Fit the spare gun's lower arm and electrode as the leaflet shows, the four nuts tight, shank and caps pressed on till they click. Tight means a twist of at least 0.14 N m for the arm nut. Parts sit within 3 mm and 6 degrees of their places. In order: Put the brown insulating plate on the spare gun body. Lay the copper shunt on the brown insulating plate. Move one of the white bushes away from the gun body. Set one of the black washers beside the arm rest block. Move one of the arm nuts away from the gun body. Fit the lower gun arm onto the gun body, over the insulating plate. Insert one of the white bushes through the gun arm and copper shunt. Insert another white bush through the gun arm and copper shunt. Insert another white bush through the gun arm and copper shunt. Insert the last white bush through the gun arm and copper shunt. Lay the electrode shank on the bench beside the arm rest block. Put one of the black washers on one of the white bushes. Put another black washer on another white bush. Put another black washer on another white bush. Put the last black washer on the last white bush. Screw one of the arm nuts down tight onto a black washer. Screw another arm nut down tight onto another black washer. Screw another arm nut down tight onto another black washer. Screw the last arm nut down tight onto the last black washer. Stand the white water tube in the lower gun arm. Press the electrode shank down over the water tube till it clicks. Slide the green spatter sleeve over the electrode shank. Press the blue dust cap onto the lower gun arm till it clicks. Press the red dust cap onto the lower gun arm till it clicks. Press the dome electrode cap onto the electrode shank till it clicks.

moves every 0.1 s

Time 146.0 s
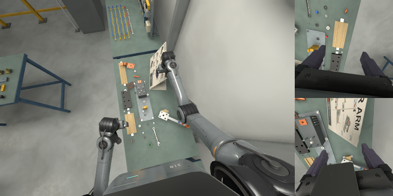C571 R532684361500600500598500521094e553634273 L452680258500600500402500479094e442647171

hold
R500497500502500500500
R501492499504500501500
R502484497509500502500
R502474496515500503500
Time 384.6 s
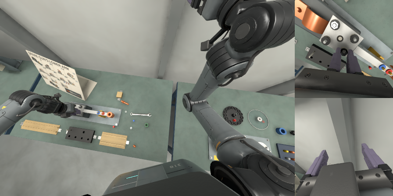C571 R537540347480514597598500521094e559622287 L377673281500600500593500537019e362570218

L500500500500443500500e500501501
L500500500500443500500
L500500500500442500500
L500500500500442500500
L500500500500443500500
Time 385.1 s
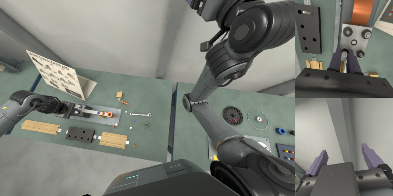C571 R537540347480514597598500521094e559622286 L377673281500600500510500599019e362572217

L500500500500443500500e500502501
L500500500500443500500
L500500500500443500500
L500500499499443500500
L500500500500443500500e500501501
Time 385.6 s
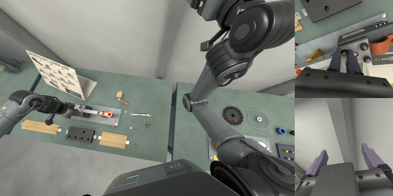C571 R537540347480514597598500521094e559622286 L377673281500600500417500555019e362574216

L500500501500443500500
L500500500500442500500
L500500500500442500500
L500500500500443500500
L500500500500447500481e500501500
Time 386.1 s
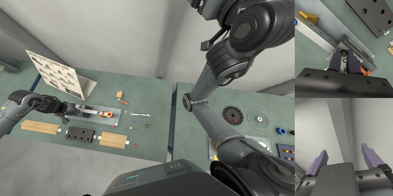C571 R537540347480514597598500521094e558622287 L377672281500600500412500452019e362575216

L500500500500467500500
L500500500500489500500
hold
L500500500500500500500
hold
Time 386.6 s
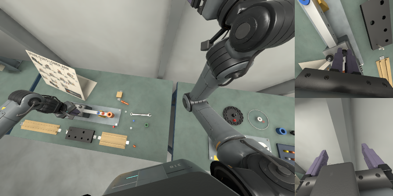C571 R537540347480514597598500521094e558622287 L377672281500600500430500428012e362575216

L500500500500504500500
L500500500500524500500
L500500500500546500500
L500500500500556500500
L500500500500557500500e500495502
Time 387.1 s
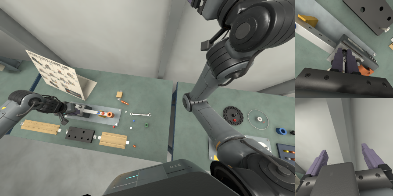C571 R537540347480514597598500521094e558622287 L377672281500600500402500478012e362574216

L500500500500557500500
L501500500500557500500
L501500500500557500500
L501500500500558500500
L501500500500558500500e500495502
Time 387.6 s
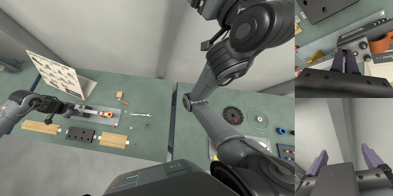C571 R537540347480514597598500521094e559622287 L377672281500600500435500576012e362573217

L501500500500557500500
L502500499500557500500
L502500499500557500500
L502500499499558499500e501495504
L502500499499558499500
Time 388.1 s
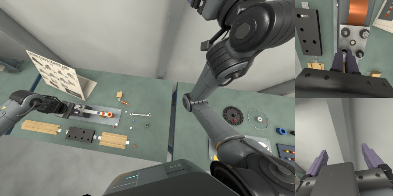C571 R537540347480514597598500521094e559622286 L377673282500600500537500593012e363571218

L502500499500558500500
L502500498500557500500
L501500498499558499500e500494502
L501500498499558499500
L501500498500558500500
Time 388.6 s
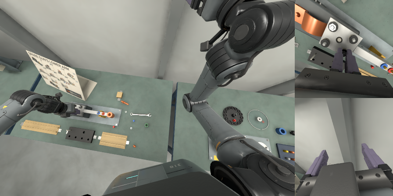C571 R537540347480514597598500521094e559622286 L377673282500600500600500509012e363569218

L501500498500557500500
L501500498499558500500
L500500498499558500500e500493504
L500500498499558500500
L500501498500554500510
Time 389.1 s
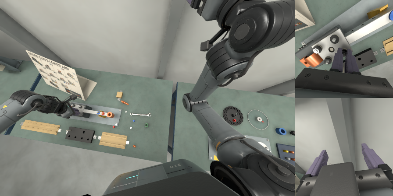C571 R537540347480514597598500521094e559622286 L377673282500600500555500416012e363566220

L500501498500534500507
hold
L500500499499503500500
hold
hold
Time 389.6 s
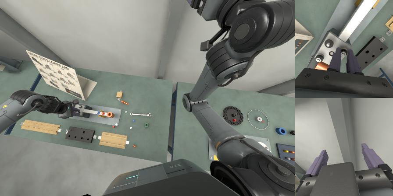C571 R537540347480514597598500521094e559622286 L377673281500600500527499404019e363566220

hold
hold
L500500500500476500500
L500500500500453500500
L500501499500446500500e499502498
L500501500500445501500
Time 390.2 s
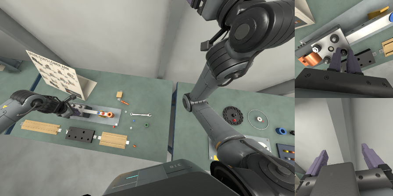C571 R537540347480514597598500521094e559622286 L377673281500600500574500433019e363567219

L499500499500445501500
L499500499500445500500
L500500499500445500500
L500500500500445500500e499502501
L500501501500445500500
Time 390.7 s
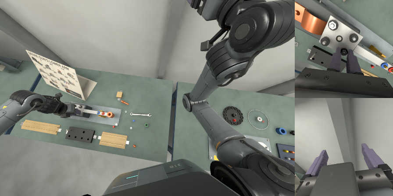C571 R537540347480514597598500521094e558622287 L377672281500600500595500530019e362569218

L500500501500449500496
L500500499500469500500
L500501500500489500500
L500502500
hold
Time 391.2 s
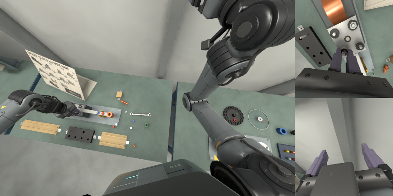C571 R537539347480514597598500521094e558621287 L377672281500600500569500572015e362569218

L500503500500501500485
hold
hold
L500503499500503500500
L500503499500519500500
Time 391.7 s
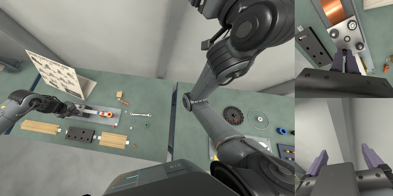C571 R537539347480514597598500521094e558621287 L377672281500600500573500569012e362570218

L500503499500536500500
L500503499500544500500e501495503
L500503500500544500500
L500501500500536500500
L501500500500529500500
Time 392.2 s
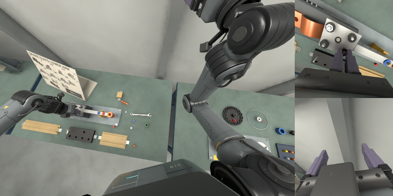C571 R537541347480514597598500521094e559623286 L377674281500600500600500505012e363570219

L501499500500527500500
L501499500500526500500
L501499500500517500500
hold
hold
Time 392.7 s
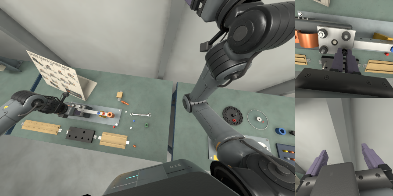C571 R537541347480514597598500521094e559623286 L377674281500600500597500476012e363569219

hold
L501499500500520500500
L501500500500536500500
L501500500500527500500
hold
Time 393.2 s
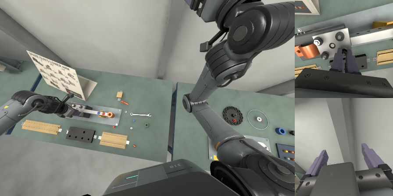C571 R537541347480514597598500521094e559623286 L377674281500600500584500445013e363569219

L501500499500503500500
hold
hold
L501500499500520500500
L501500499499536499500
